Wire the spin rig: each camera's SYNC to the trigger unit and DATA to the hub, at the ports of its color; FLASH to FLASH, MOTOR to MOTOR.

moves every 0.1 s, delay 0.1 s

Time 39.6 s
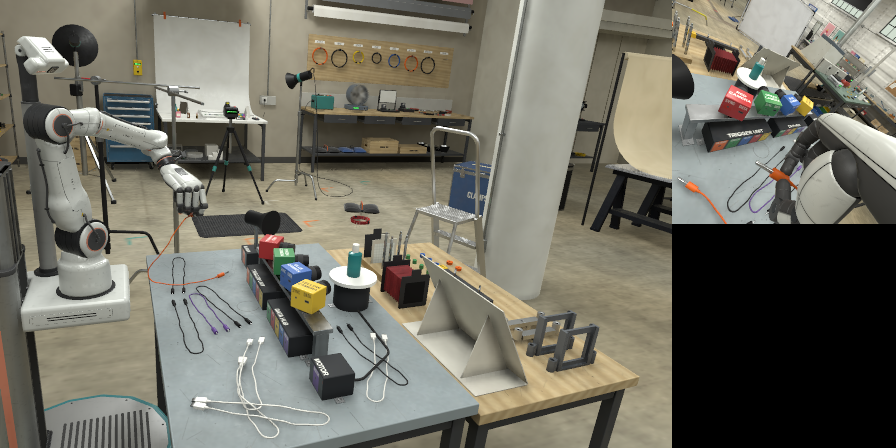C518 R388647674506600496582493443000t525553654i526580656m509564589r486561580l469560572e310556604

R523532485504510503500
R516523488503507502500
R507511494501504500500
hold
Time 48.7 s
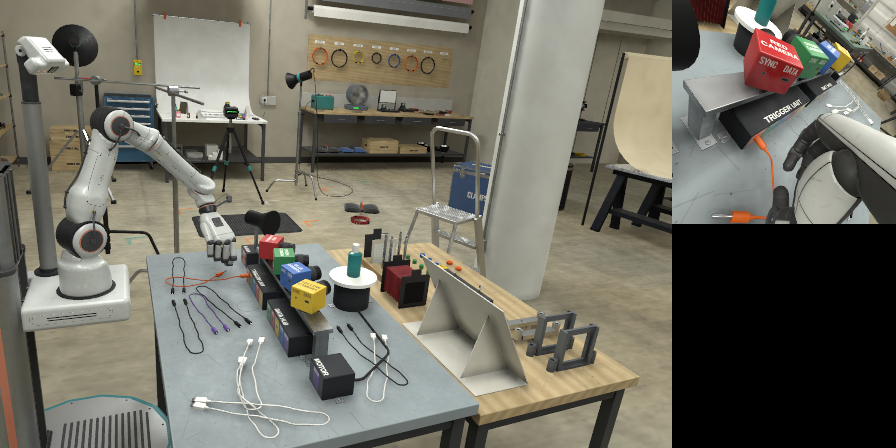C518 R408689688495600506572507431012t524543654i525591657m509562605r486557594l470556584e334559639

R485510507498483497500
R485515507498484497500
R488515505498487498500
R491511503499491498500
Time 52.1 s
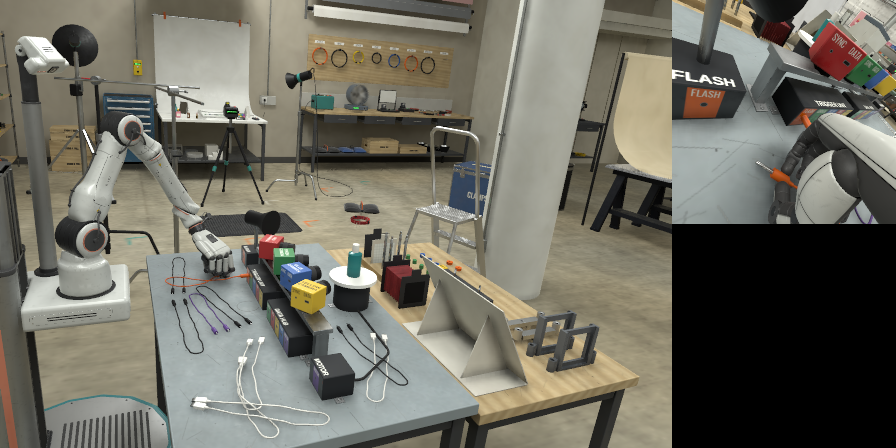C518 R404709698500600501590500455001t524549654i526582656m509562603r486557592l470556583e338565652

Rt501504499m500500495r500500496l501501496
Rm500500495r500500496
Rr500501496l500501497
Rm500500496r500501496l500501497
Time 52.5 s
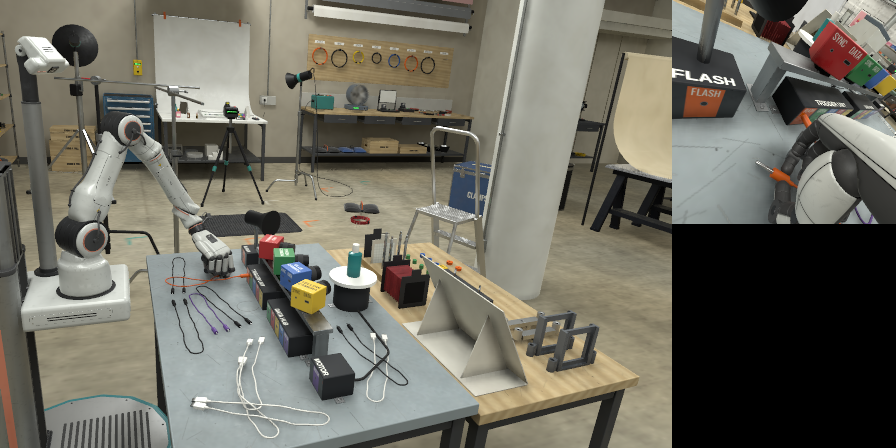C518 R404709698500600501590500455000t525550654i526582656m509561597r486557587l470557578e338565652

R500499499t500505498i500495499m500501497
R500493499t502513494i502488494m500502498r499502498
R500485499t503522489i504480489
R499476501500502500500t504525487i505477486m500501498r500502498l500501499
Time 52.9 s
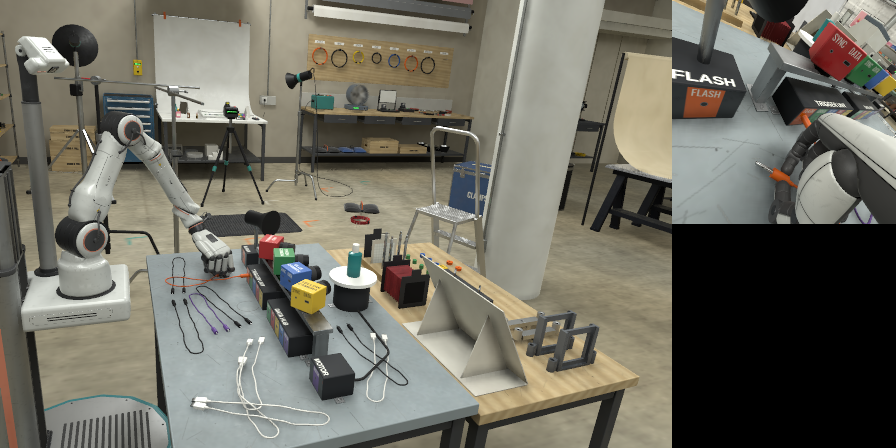C518 R404707698500600501590500456000t525551654i526581656m509562593r486559583l469558575e337564650

R498468503500504500500i505477486m500501497r500501497l500501498
R497460508500508501500m500501497r500501497l500501498
R495455514501513502500i505477486m500501498r499501498
R494463518501516503500l500500499
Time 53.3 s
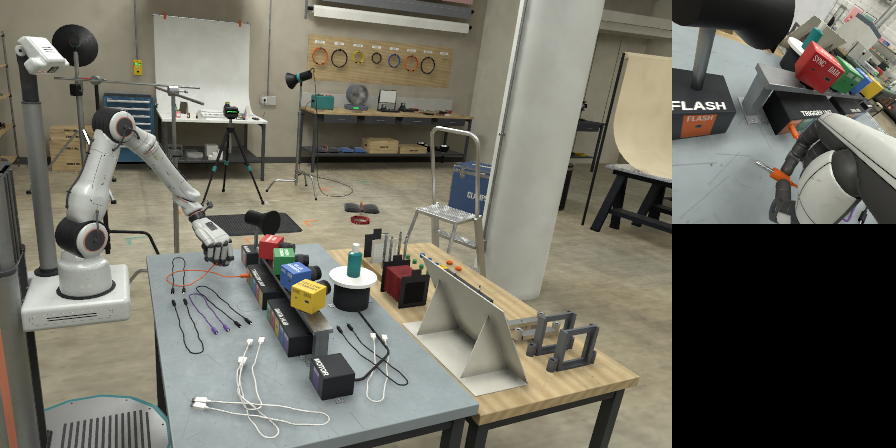C518 R403692701500600501585501447000t525552654i526580656m509564590r486560581l469559573e333561644

R493475519501517503500
R493487520501518503500
R493496519502518503500
R493504519502518502500
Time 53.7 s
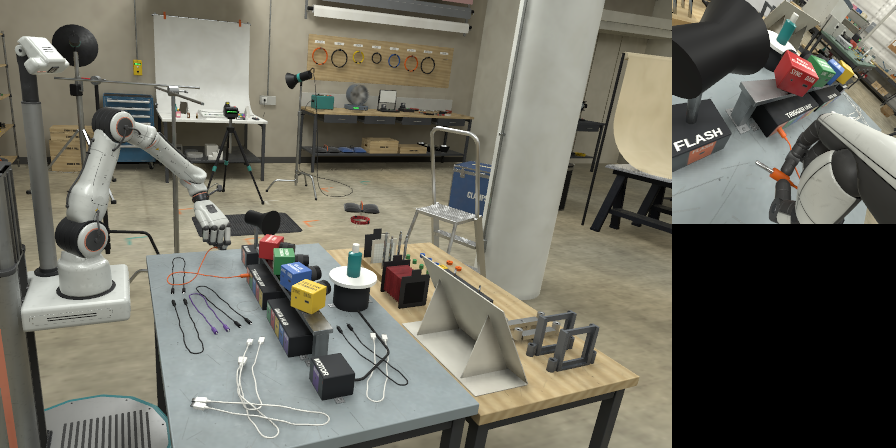C518 R400682709497600504568505427000t525552654i526580656m509564590r485561580l468559573e335563651

R493511519502518502500
R493524519502517502500
R495534518503516502500
R504533516502512502500
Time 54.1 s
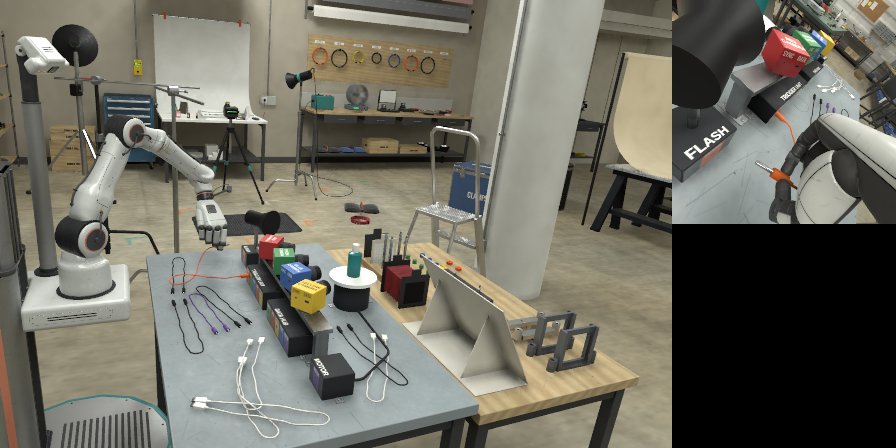C518 R397690719496600508546508412000t525552654i526580656m509564590r485561580l468559573e341572663

R513526514502507501500
R518517511502504500500
R518509508
R511503504
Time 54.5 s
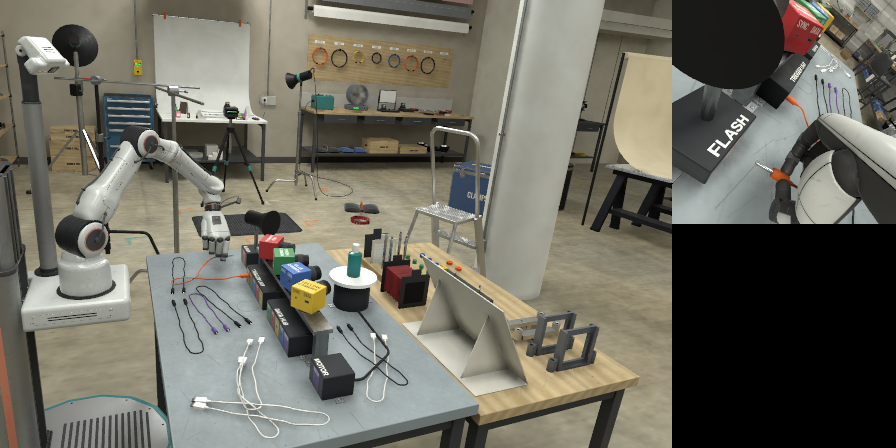C518 R403700725496599510536510407000t525552654i526580656m509564590r485561580l468559573e347580671

hold
hold
hold
R503499501500501500500
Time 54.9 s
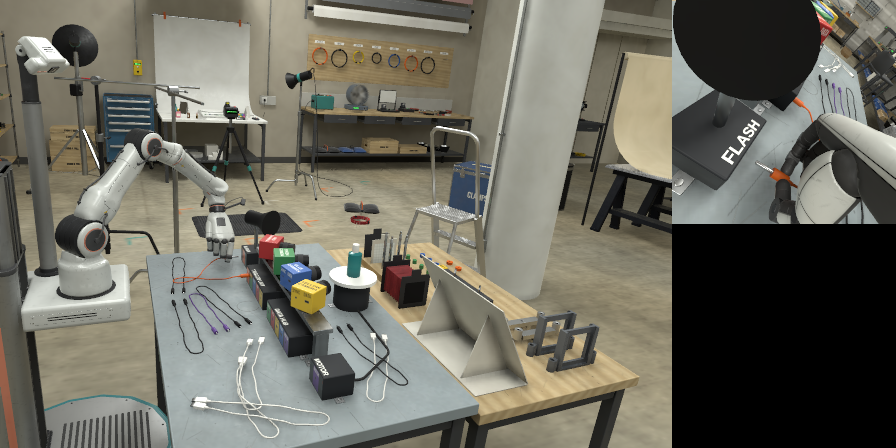C518 R405701725496599510536511407000t525552654i526580656m509564590r485561580l468559573e347580671

R507499502500502500500
R508500502500503500500
R507500502
R506499502501501500500
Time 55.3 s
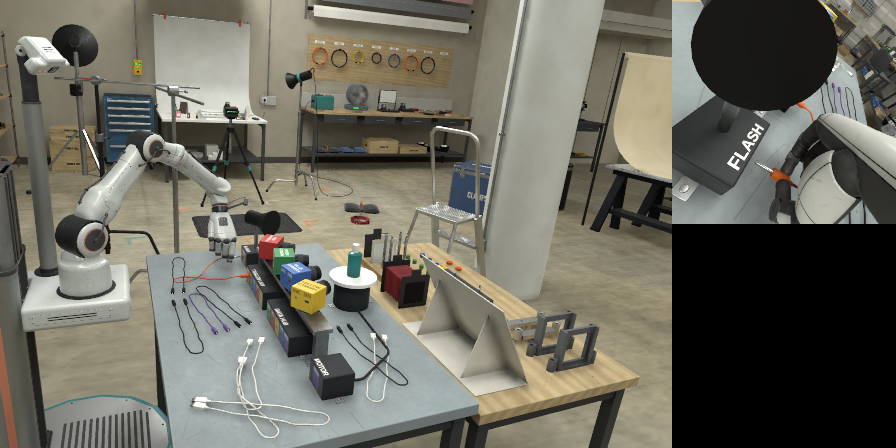C518 R408701727497599510533511406000t525552654i526580656m509564590r485561580l468559573e349582672

R505498502
R504499501
R503499501
R502499500
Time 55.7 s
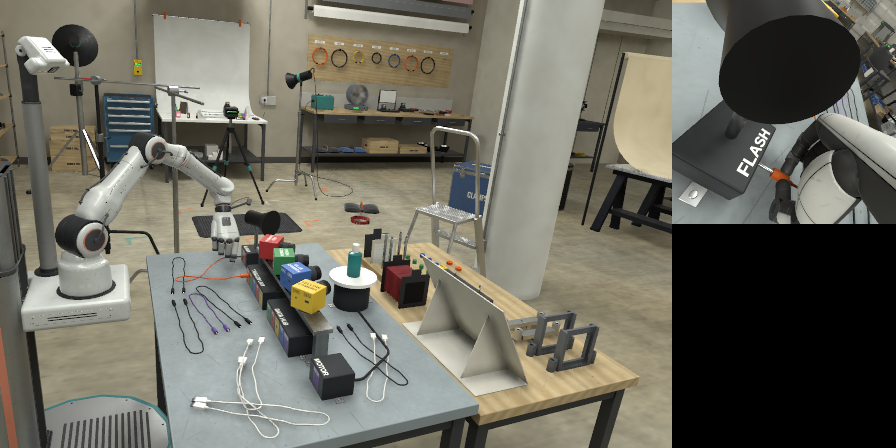C518 R410701728496599511533511406000t525552654i526580656m509564590r485561580l468559573e351584673

hold
hold
hold
R504499501
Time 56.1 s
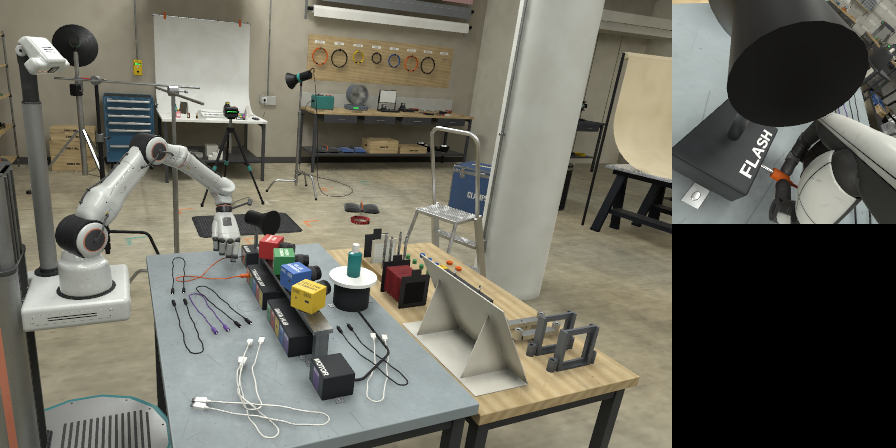C518 R411701728497599511533511406000t525552654i526580656m509564590r485561580l468559573e351584673

R508499503
R510499503
R510499503500500499500
R508498503501500497500
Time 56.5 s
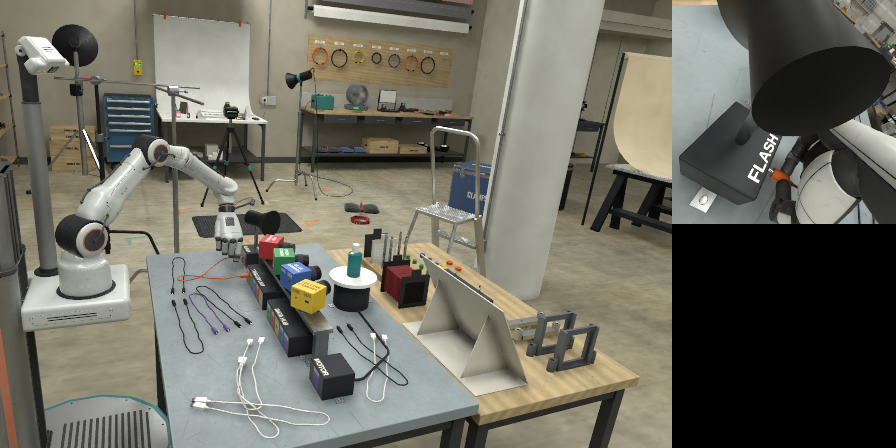C518 R414701729497599510533511406000t524552654i526580656m509564590r485561580l468559573e353586674

R506498503502500496500
R506497504502500496500
R507498504502500497500
R508498504502500497500
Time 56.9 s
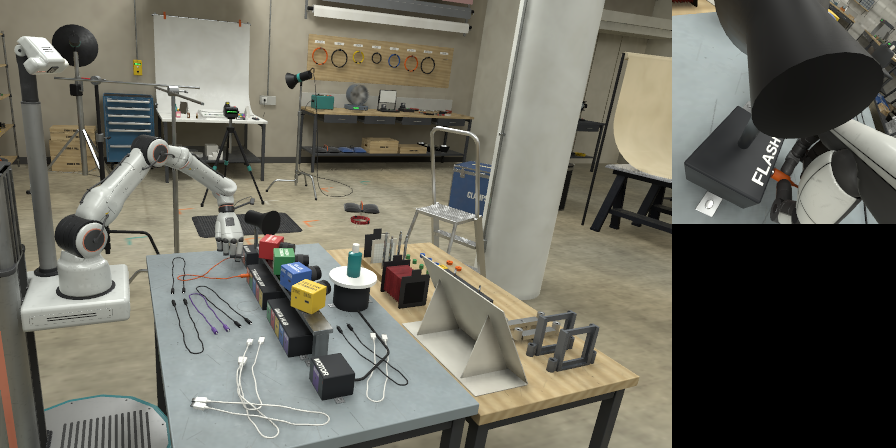C518 R415701730502599512532511406000t523553654i526581656m509564590r485561580l468559573e352585674

R509497504501500496500
R507498504501500496500
R507498504502500497500
R507497504502500497500
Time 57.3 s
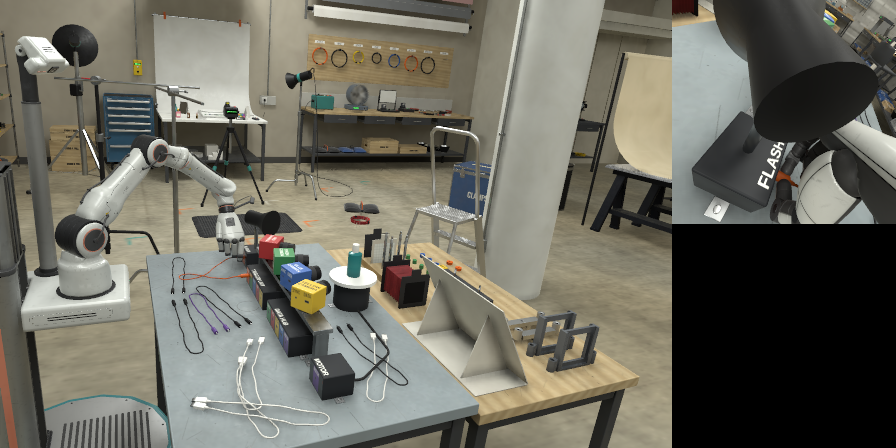C518 R417701731507599514531511406000t523553654i526581656m509564590r485561580l468559573e352585674

R507497505502500496500
hold
R507498504
hold
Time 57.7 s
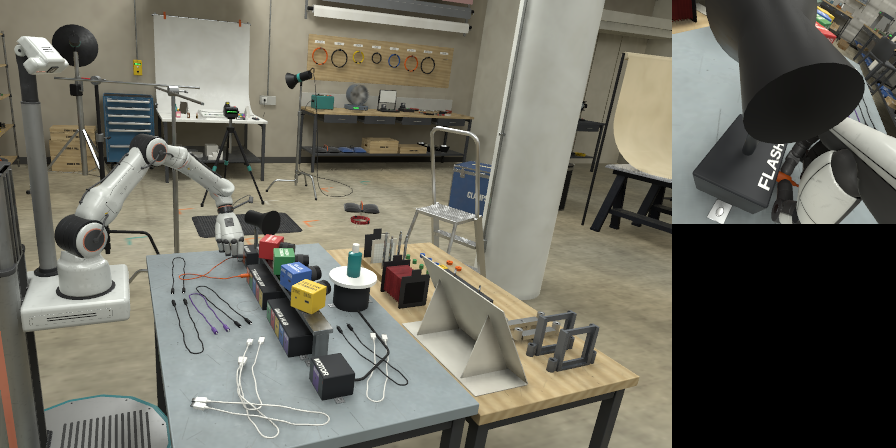C518 R418701731510598515531511406000t522553654i526581656m509564590r485561580l468559573e351585674

hold
R502498501
R498498498
R497498498
Rt505524487m500500499r500501499
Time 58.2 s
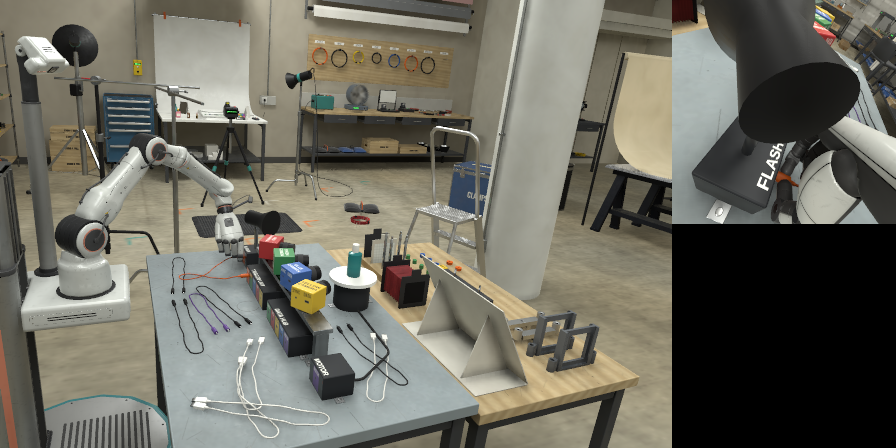C518 R418701731511598515532511406000t523553654i526580656m509564590r485561580l468559573e350584673

hold
hold
Rt502512494i502487494
Rt501500500i500499500m500500501r500499500
Rt500499500i500501500
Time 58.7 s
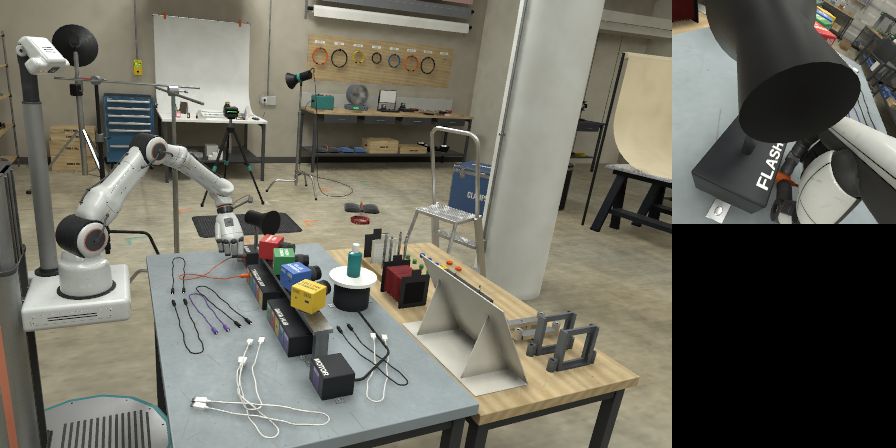C518 R418701731510598515532511406000t523552654i526581657m509564589r485561580l468559572e350584673

Rt500499499i500501499
Rt500498499i500501499
Rt500498499i500502499
Rt501491501i499508500m500498506r500499505l501498504
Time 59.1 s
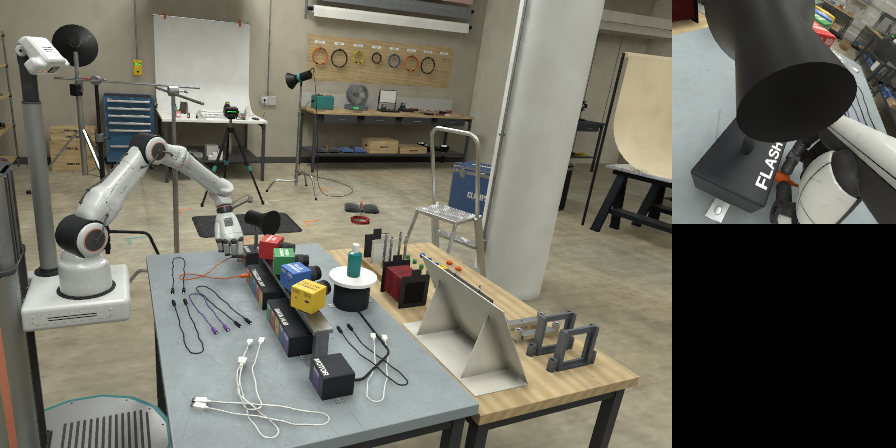C518 R417701731510598515532511406003t523550654i526583656m509564590r486560580l468559572e350584673

Rt501493501i499509500m500499508
Rt501495501i499506501m499500508r501496506l501497508
Ri500501500m499500508r500498507
Rm500499507r500499507l501500505
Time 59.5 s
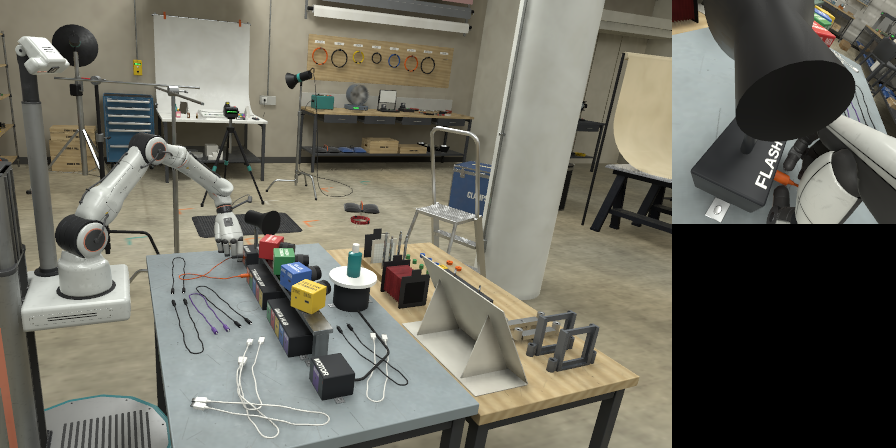C518 R417701731510598515532511406013t524543655i525591657m509563599r486557587l469556580e350584673

Ri500499500l501500502
Rm500500503r500500503l501500503
Rr500500502
R499495498r500500502
R496488497m500500501
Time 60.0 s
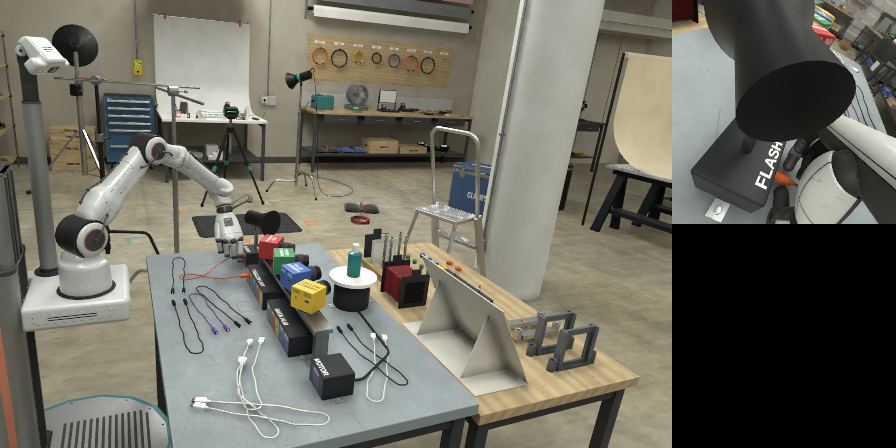C518 R417701731510598515532511406012t524543655i525591657m509562605r486557593l470556584e350583673

R491480494
R484476491
R482477491
R484481493
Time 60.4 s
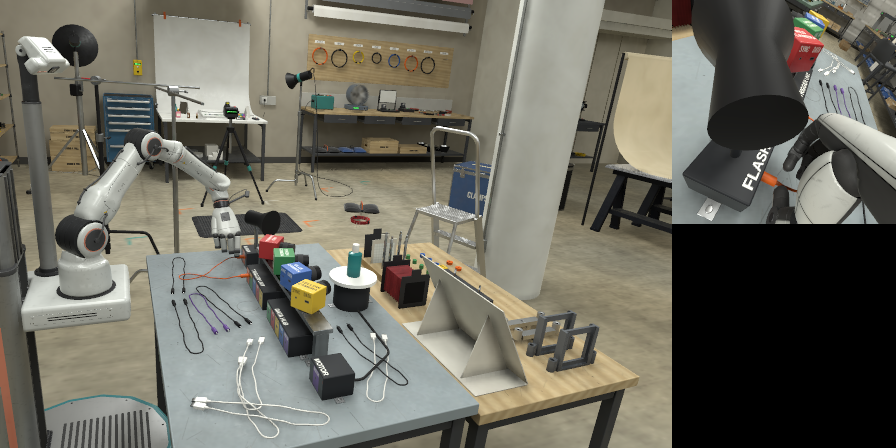C518 R412693728510598516532511406012t524543655i525591657m509562605r486557594l470556584e345577668

R489488495
R495495497
hold
R500499499
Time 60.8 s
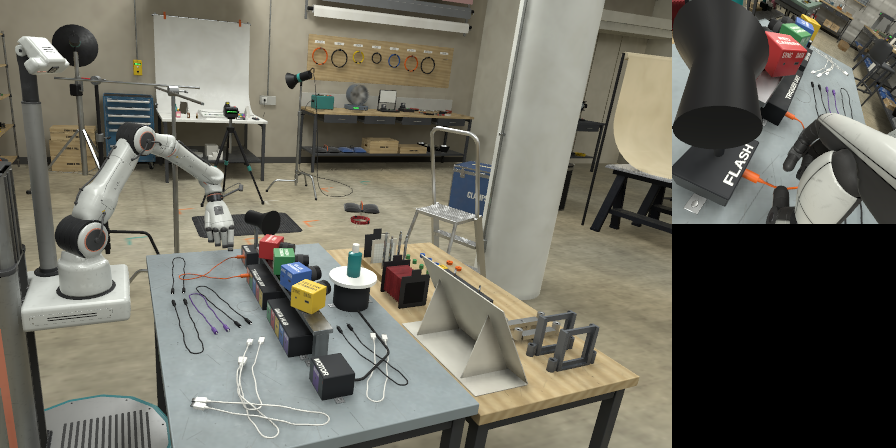C518 R408689727510598515532511406012t524543655i525591657m509562605r486557594l470556584e343575666

hold
hold
Re500503500
Re499506498
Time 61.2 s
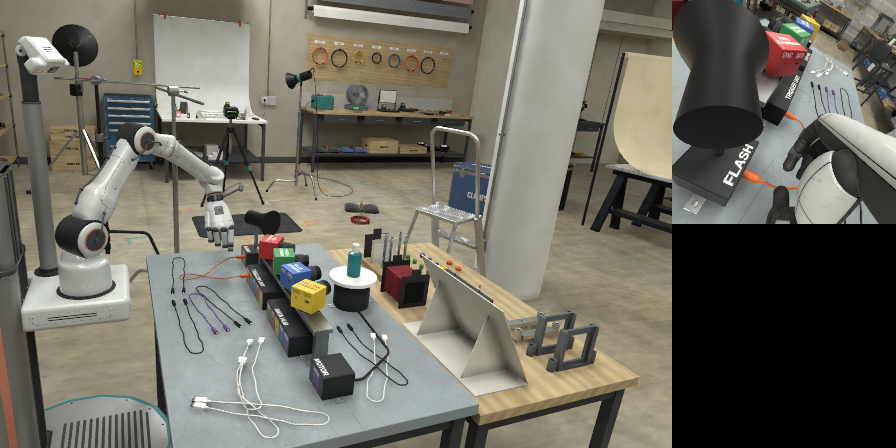C518 R409689727510598515532511406012t524543655i525591657m509562605r486557594l470556584e343575666

R500498499e498508497
Re498509496
Re498511496
Re497514495
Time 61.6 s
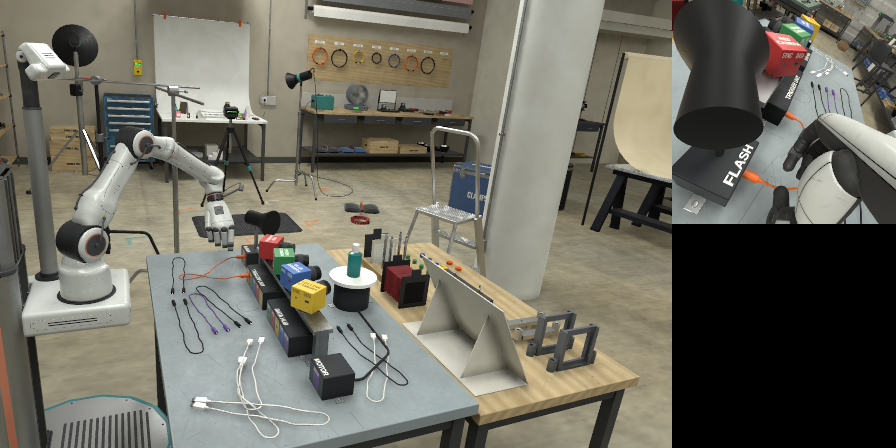C518 R409688727510598515532511406012t524543655i525591657m509562605r486557594l470556584e343579664

Re497516495
Re497516495
Re497516496
Re498517496
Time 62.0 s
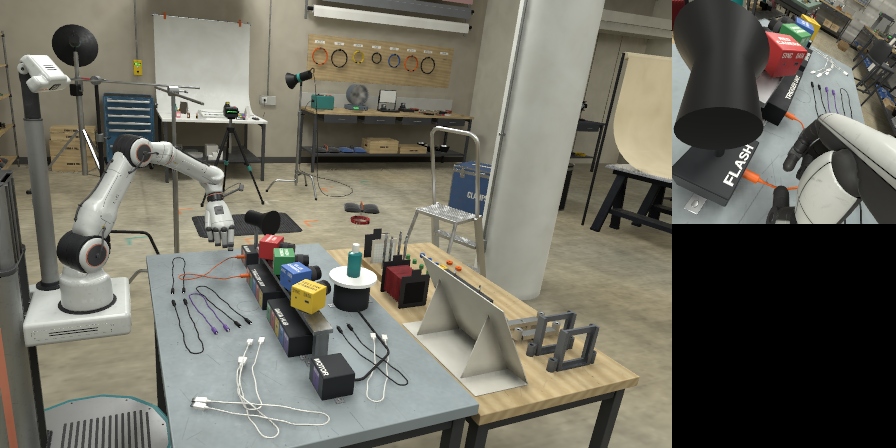C518 R408688727510598515532511406012t524543655i525591657m509562605r486557594l470556584e341586662

Re498517496
Re498516497
Re498514498
Re499512499
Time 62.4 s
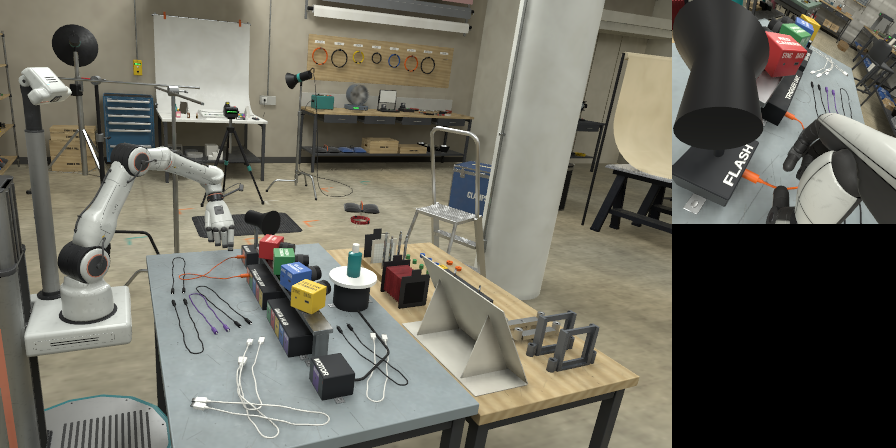C518 R408688727510598515532511406012t524543655i525591657m509562605r486557594l470556584e340592660

Re499509499
R499500499
hold
R500500499
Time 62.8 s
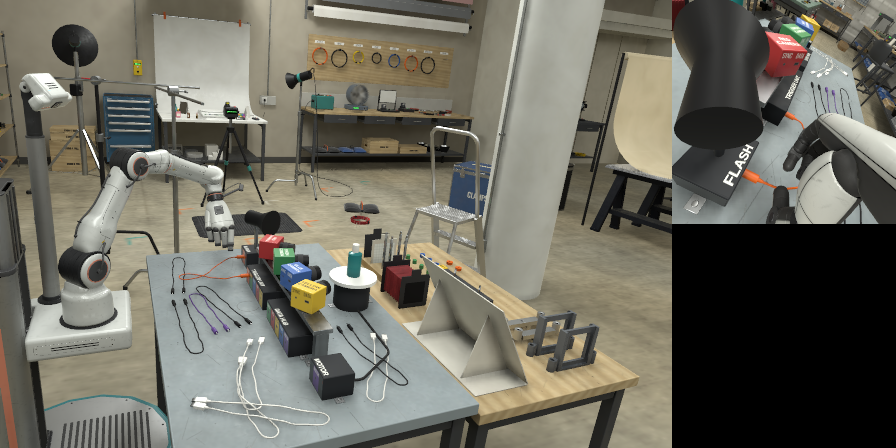C518 R408688727510598515532511406012t524543655i525591657m509562605r486557594l470556584e340594659

hold
hold
R500499497t501499500i500501500
R503500488499497500500
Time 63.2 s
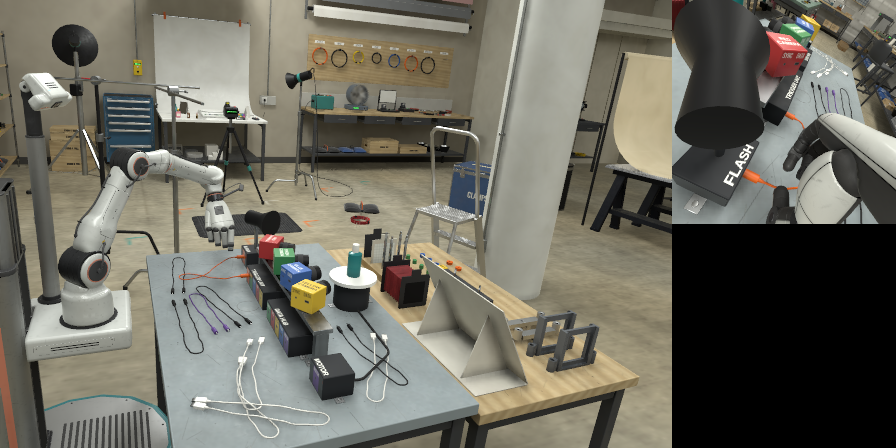C518 R409688727510598515532511406012t524543655i525591657m509562605r486557594l470556584e340594659

R507500477499495500500t500499500
R512499464499492501500
R515498454499490501500
R516498449499489500500
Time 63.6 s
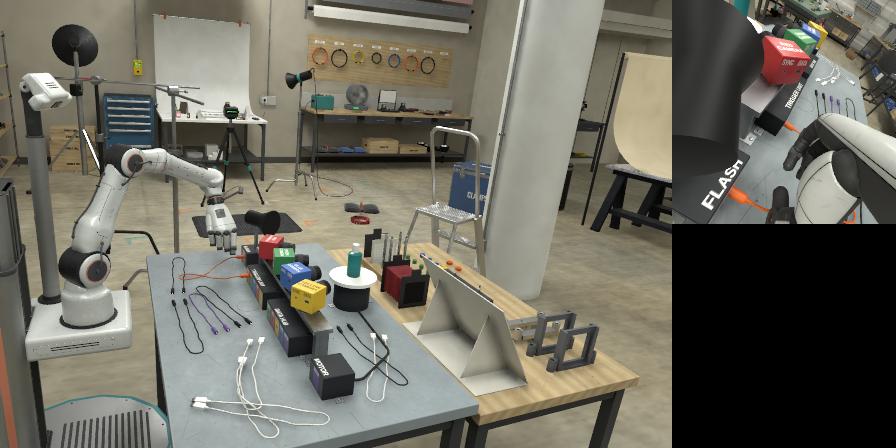C518 R413689713507599515542510410014t524542655i525592657m509562605r486557594l470556584e337589649

R516498449498488500500
R516499450497488500500
R516499450498489500500
R517499449498489500500
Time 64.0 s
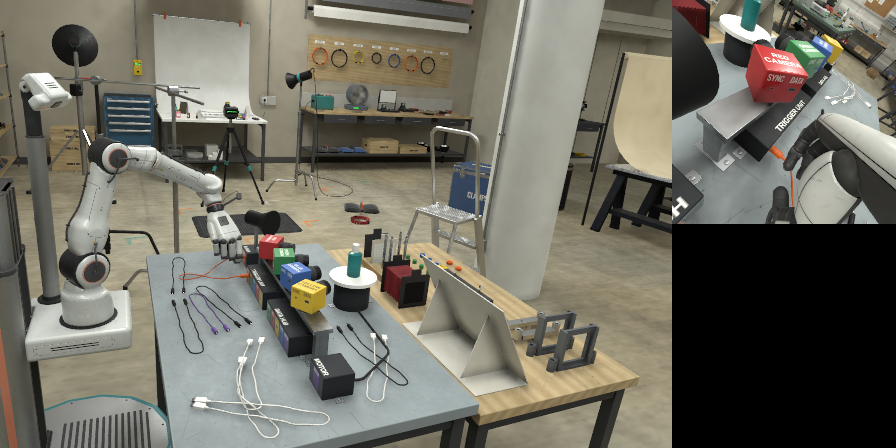C518 R419689691504599514558509419014t524542655i525592657m509562605r486557594l470556584e331583633

R516499450497489499500
R516499449497489499500
R516499450498490499500
R517499450498490499500
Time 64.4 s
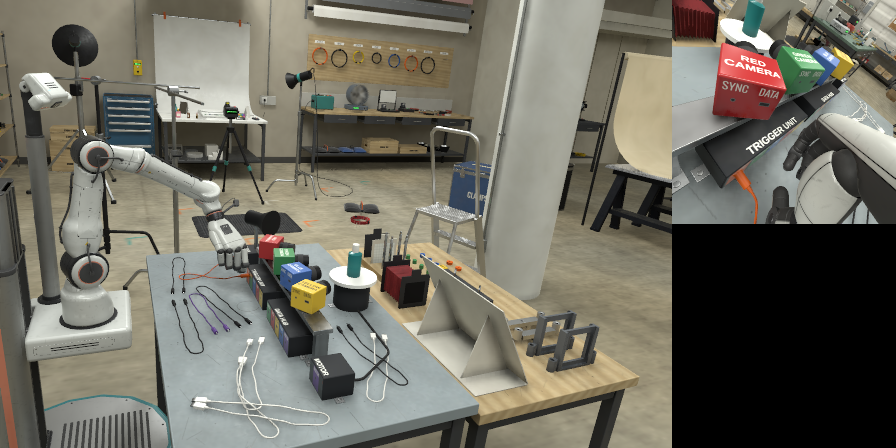C518 R425689669501599512571508430014t524542655i525592657m509562605r486557594l470556584e324580622

R517499450497489499500
R517498449497489499500
R516498451497489499500
R517499450497489499500
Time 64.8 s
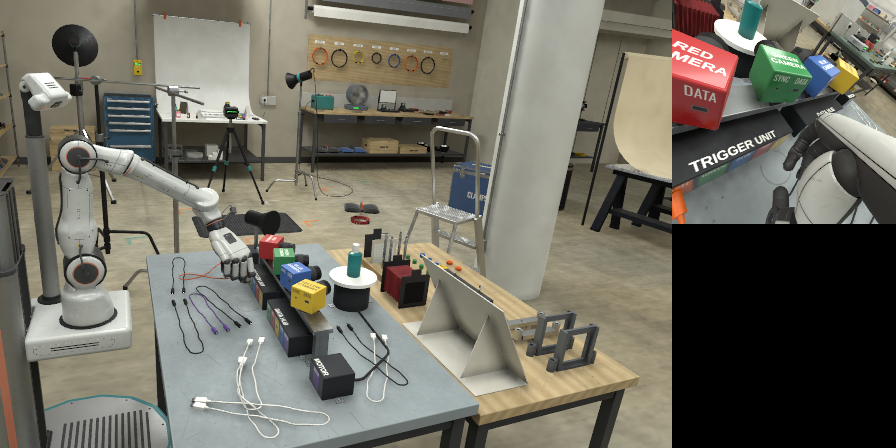C518 R432689647499600509582506443014t524542655i525592657m509562605r486557594l470556584e317580617

R517499449498489498500
R517499450498489498500
R516500450497489498500
R516502451497490498500
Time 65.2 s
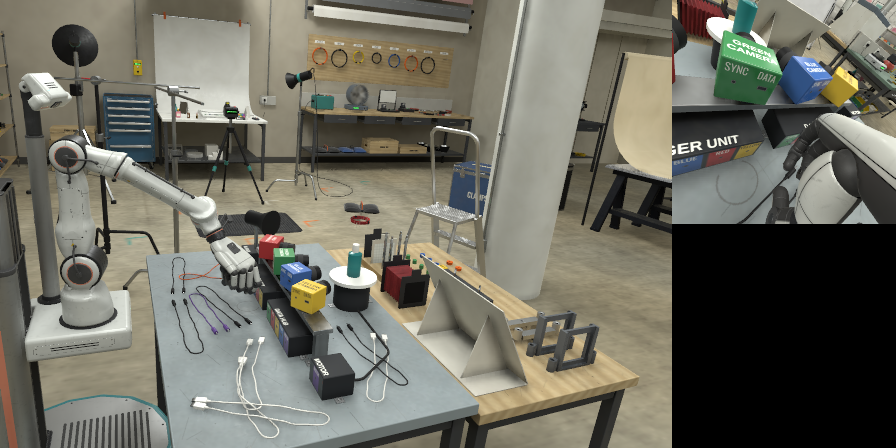C518 R438689625498600507591504459014t524542655i525592657m509562605r486557594l470556584e314580616

R516503451498490498500
R516503452498490498500
R515504456498491499500
R514505458497491499500
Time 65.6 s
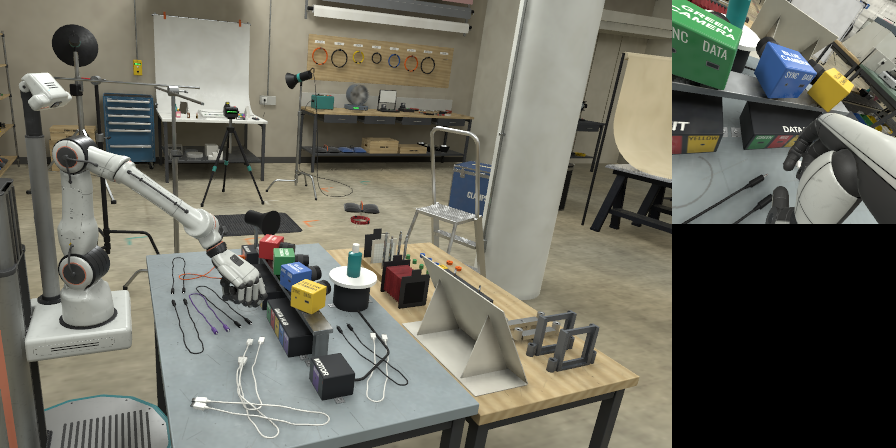C518 R444691605498600505596503473014t524542655i525592657m509562605r486557594l470556584e320580616

R514506459498491498500
R513507460498492498500
R513508459498492498500
R512508460498491498500
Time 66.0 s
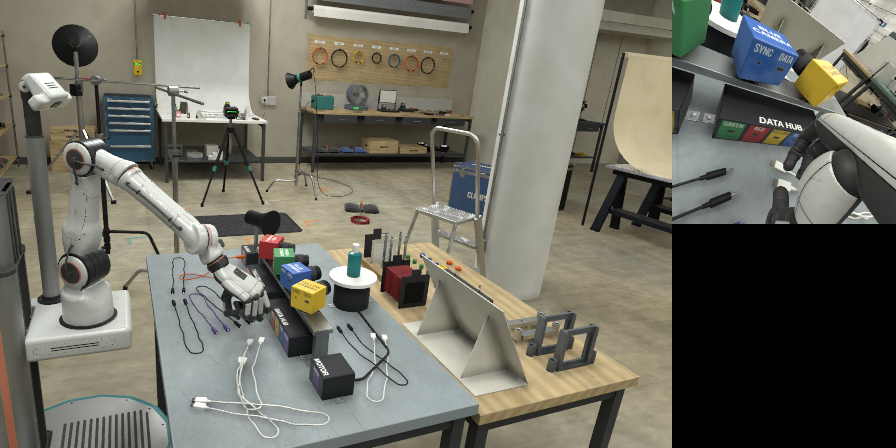C518 R449694587499600502599501487014t524542655i525592657m509562605r486557594l470556584e330581612

R510507465499492499500
R508505473499494499500
R505502485499497499500
R501501495499499499500
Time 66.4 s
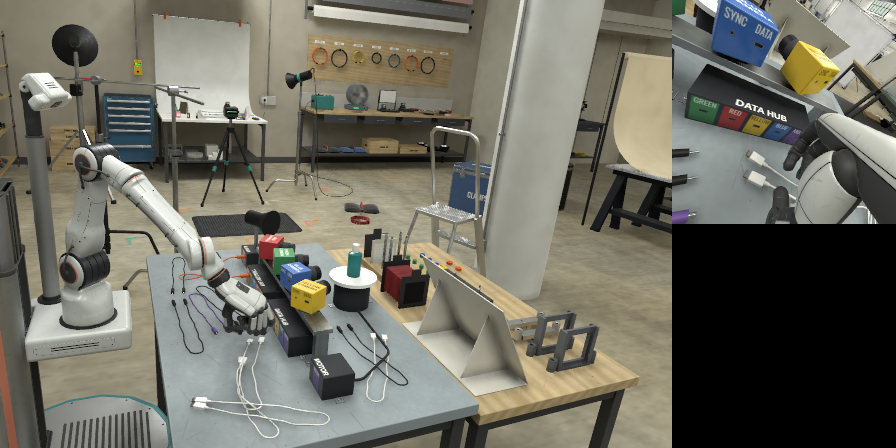C518 R453696575500600501600500496014t524542655i525592657m509562605r486557594l470556584e337583607

hold
R499499501
hold
hold
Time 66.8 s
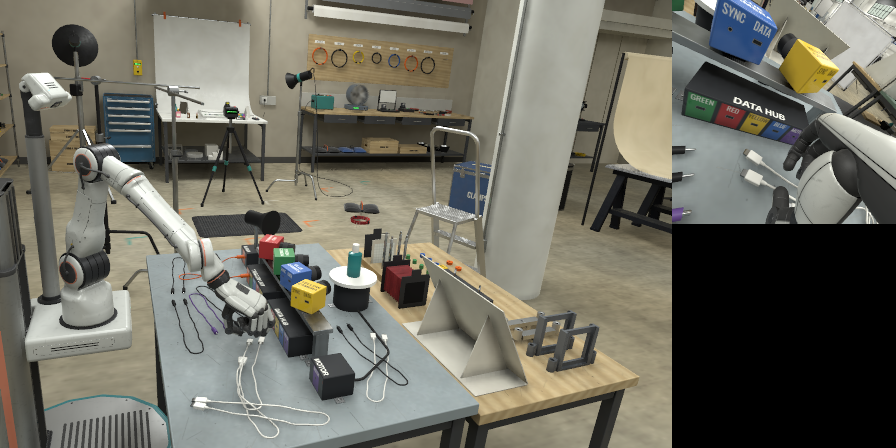C518 R453696574501600501600499496014t524542655i525592657m509562605r486557594l470556584e337583607

R499500501
R499500502
hold
hold
hold
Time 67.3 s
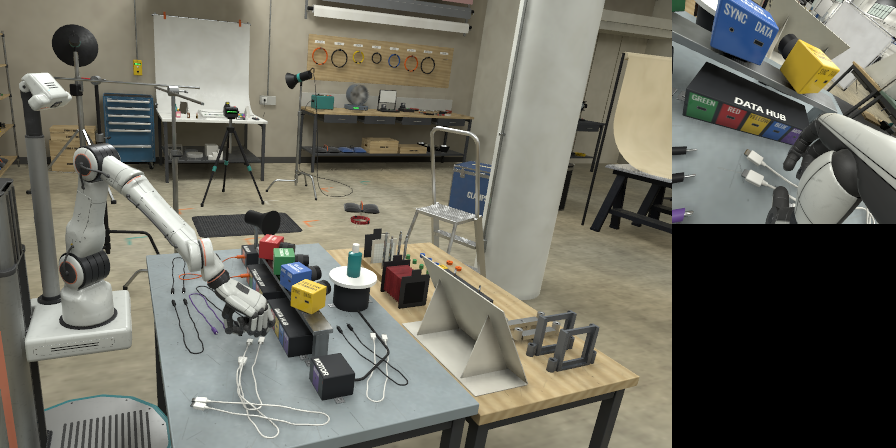C518 R453697575501600501600499496014t524542655i525592657m509562605r486557594l470556584e337583608

R498508506500496500500
R497516512500492500500
R497521513500492500500
R497520510500493500500
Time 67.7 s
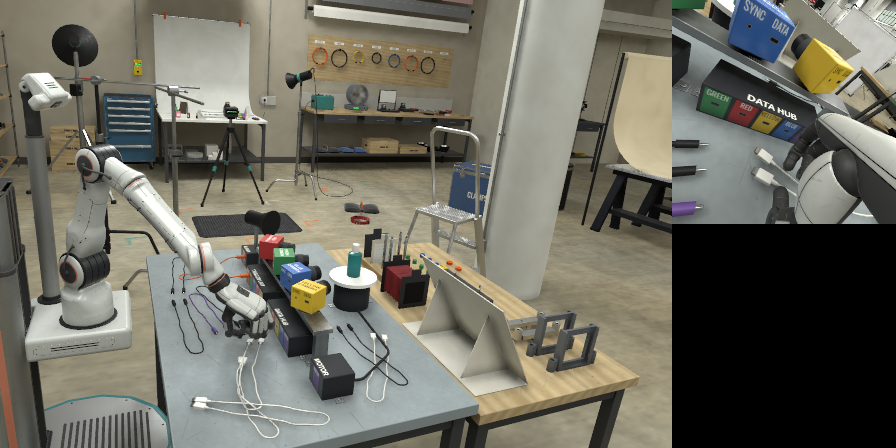C518 R452702579501600500600499505014t524542655i525592657m509562605r486557594l470556584e339583607

R498515506
R498509502
R496503500500498500500
R492501499500496500500
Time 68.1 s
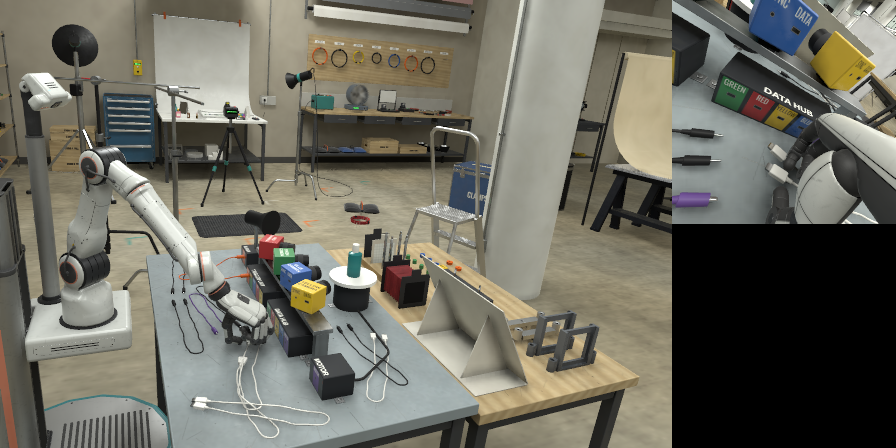C518 R451707580500600500599500510014t524542655i525592657m509562605r486557594l470556584e342584606

R491499499500495499500
R490499498500495500500
R490499498501495500500
R490500498501495500500
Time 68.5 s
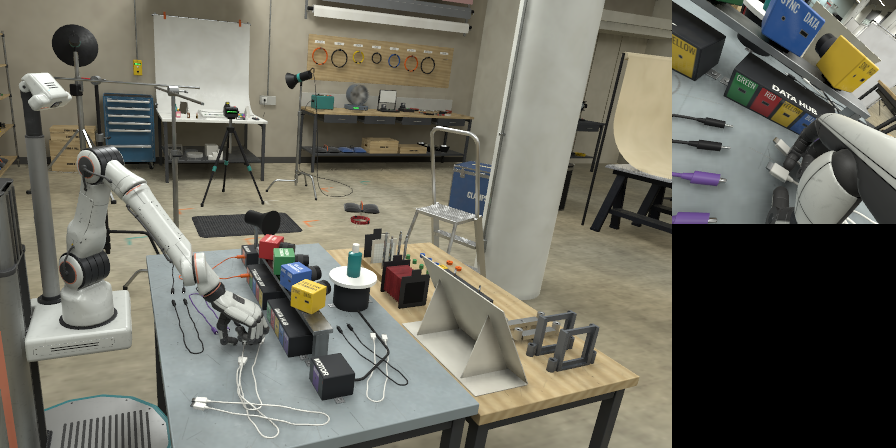C518 R447707580501600500598499518014t524542655i525592657m509562605r486557594l470556584e340584605

R494503499
R498505501500499501500
R499504500
R499502500
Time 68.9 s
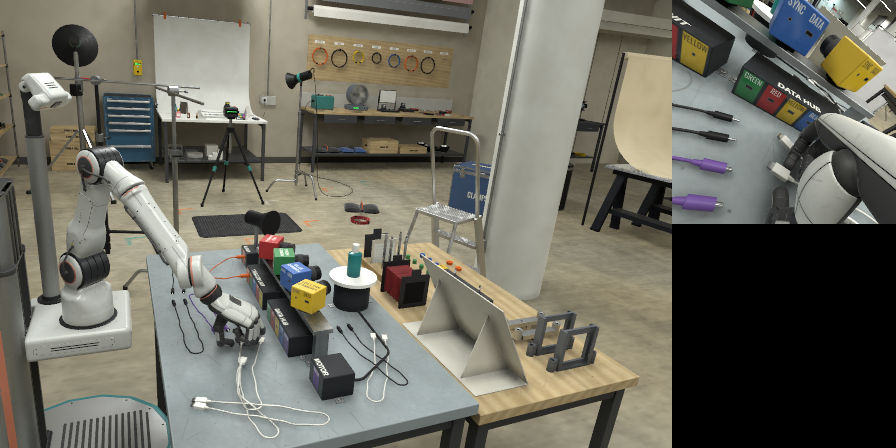C518 R446708579501600501598499520013t524542655i525592656m509562605r486557594l470556584e340584605

hold
hold
R500501501497501500500
R501500502494503499500i499500501
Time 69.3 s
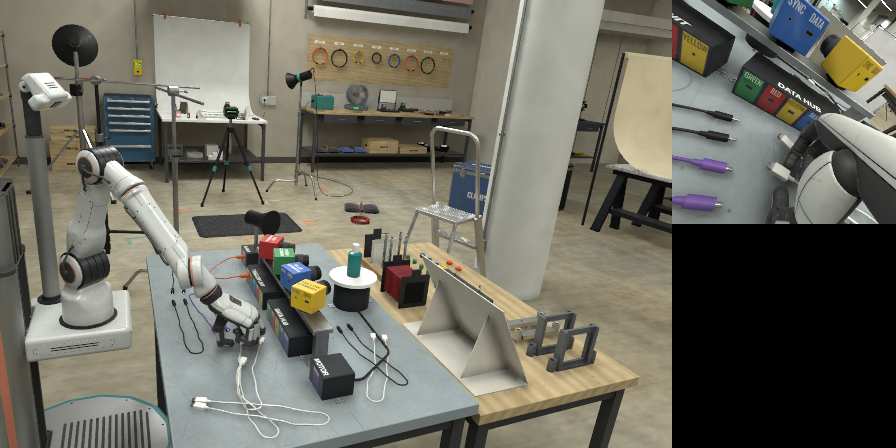C518 R446708579501600499598499520013t524542655i525591656m509562605r486557594l470556584e340584605

R501499503493503498500
R502498502493503498500i499501502
R502498502493503499500
R502498502494503499500i499501501
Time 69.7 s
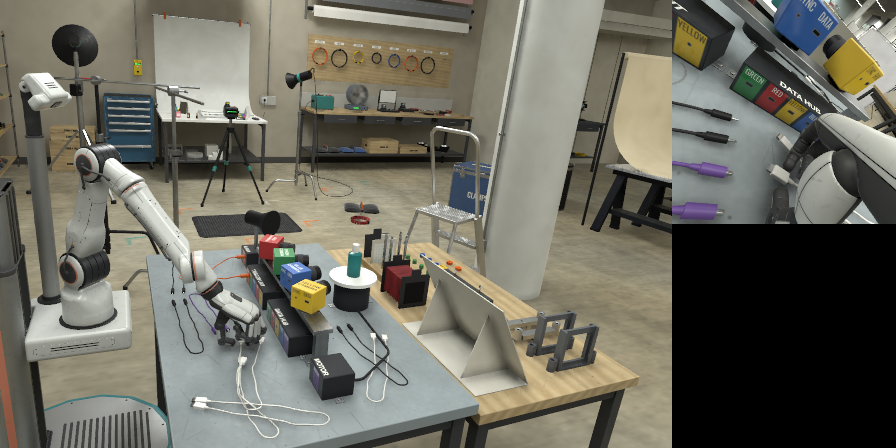C518 R447708580502599489599499515013t524542655i524591657m509562605r486557594l470556584e337583608

hold
hold
R500499500499500500500
hold
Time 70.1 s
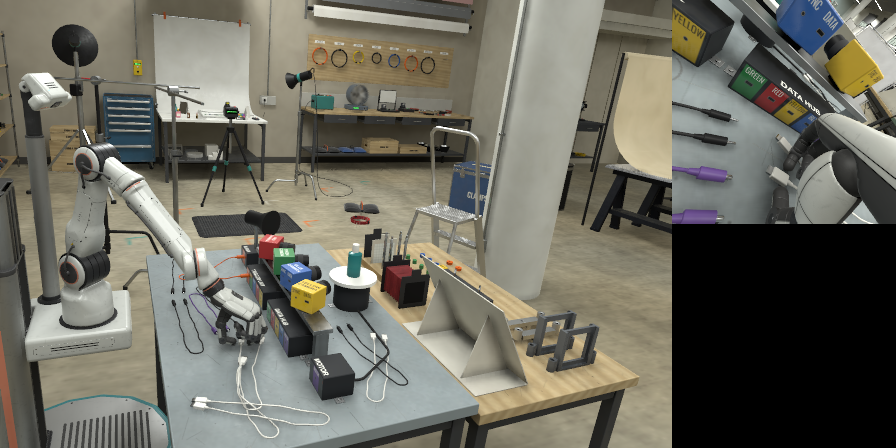C518 R447708580502599486599499513014t524542655i524592657m509562605r486557594l470556584e336583609

hold
Rt500503500i500496499
Rt500505500i501494499
Ri501494499
Rt500503500i501495500
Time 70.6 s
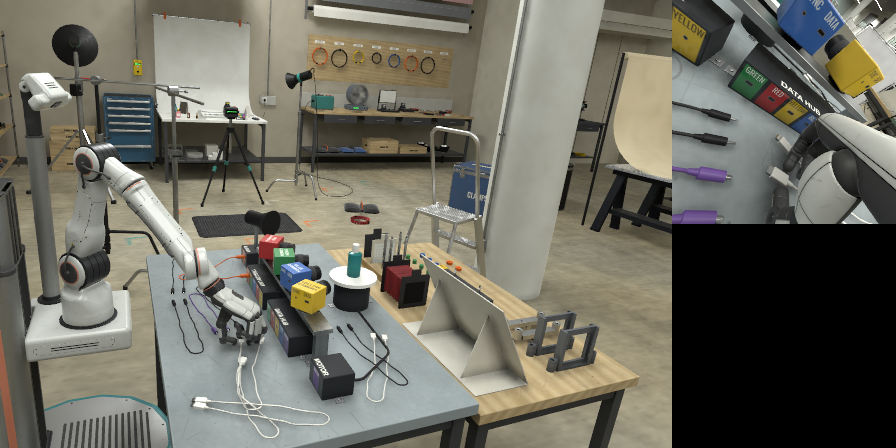C518 R447708580502599486599500513008t524545655i525588657m509562605r486557594l470556584e336582609

Rt500502500i500495500
Rt500502500i500495500
Rt500503500i500495500
Rt500500499i500499499
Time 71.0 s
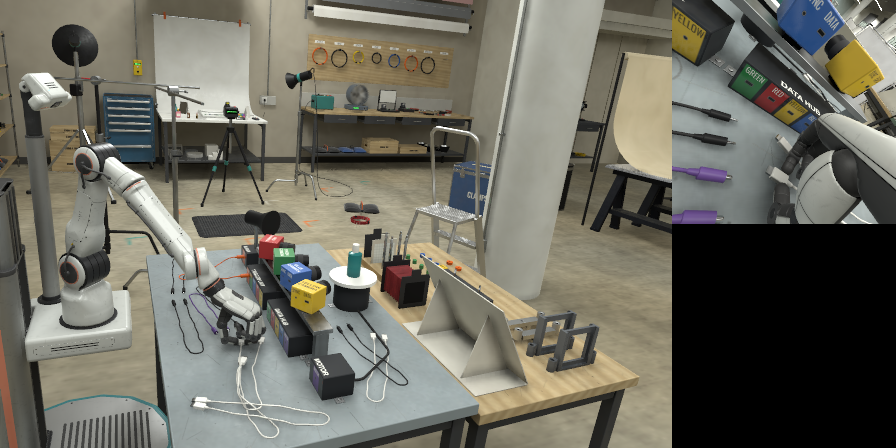C518 R447708580502599486599500513004t524547655i525583657m509562605r486557594l470556584e336582609

Rt501502498i501497498m500500496r500500496l500500497
Rm500499495l501500496
Rt501504499i501496499r500500496
Rt500504499m500500495r500500496l501501496
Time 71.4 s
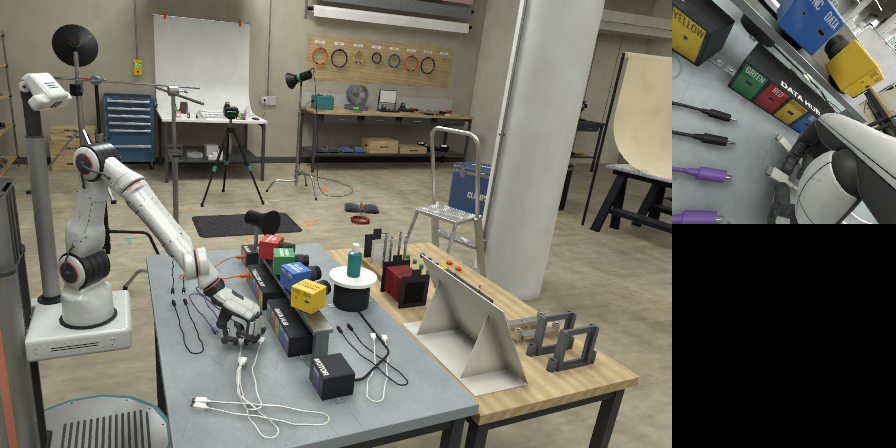C518 R447708580502599486599500513003t525548654i526582657m509561601r486557590l470556581e336582609

Rm500500495r500500496
Ri500496498r500501496l501501497
Rm500500496r500501496l500501497
R500498500t501505499i501495498m500501496l500501497
